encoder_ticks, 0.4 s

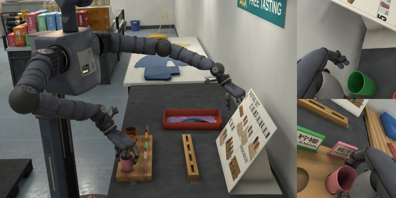R joints 79 67 -117 129 20 -59 90, 429 -249 72, 0 1 -100, 100 0 0, 45, tips 15 14 124, 24 74 125, 6 73 125, -10 43 56, -22 42 51. L joints 80 34 -101 43 112 -31 -32, 757 319 110, 15 6 -99, -88 47 -10, 73, tips 15 -3 125, 24 -90 126, 6 -91 126, -10 -40 66, -22 -39 60. Torso joints 739. Base. Camera 1020 -1343 785, -38 86 -35, 92 39 -4
2952,2805,719,3521,2279,1380,3076,45,15,14,124,24,74,125,6,73,125,-10,43,56,-22,42,51,2954,2439,903,2539,3321,1698,1683,73,15,-3,125,24,-90,126,6,-91,126,-10,-40,66,-22,-39,60,739,0,0,2048

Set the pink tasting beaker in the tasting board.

2945,2801,720,3514,2274,1383,3079,30,16,27,123,23,68,124,6,67,123,-10,43,56,-22,42,51,2953,2437,904,2535,3322,1697,1681,73,15,-3,125,24,-90,126,6,-91,126,-10,-40,66,-21,-39,60,739,0,0,2048
